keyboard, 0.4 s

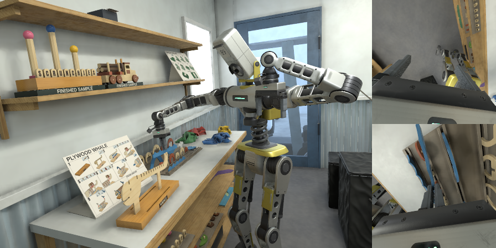R -176 420 1548, 12 99 -9, -81 15 57, 5. L 323 163 976, 0 100 0, -50 0 87, 110. Base. Camera 553, -2 18 98, 100 9 0

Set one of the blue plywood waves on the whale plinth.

R> s1 x5 L> d2 f1 B 23 3 11.7
